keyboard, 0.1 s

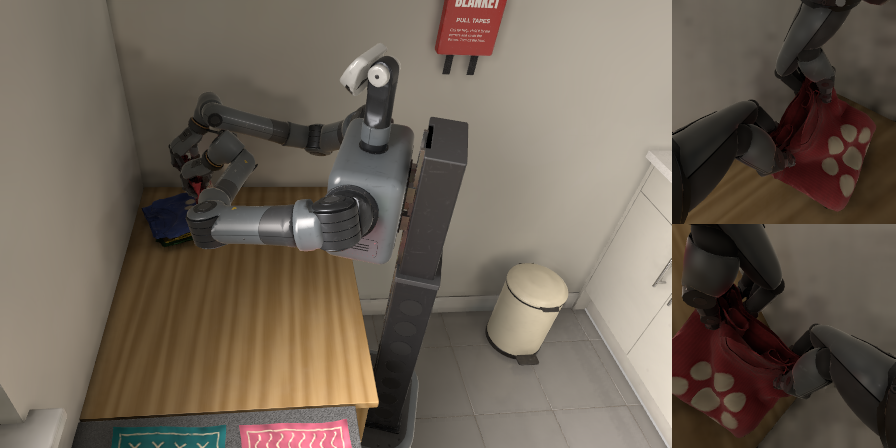R -400 981 1384, -1 99 13, -83 7 -56, 3, tips 16 34 124, 24 53 126, 6 54 126, -13 48 121. L -347 982 1287, -1 99 14, 100 2 -6, 4, tips 16 -32 124, 24 -52 126, 6 -53 126, -13 -49 121. Base. Camera 1156, 5 65 76, 100 -8 0

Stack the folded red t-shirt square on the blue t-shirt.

R> a5 f5 s3 x3 L> a5 f6 s3 k1 x4
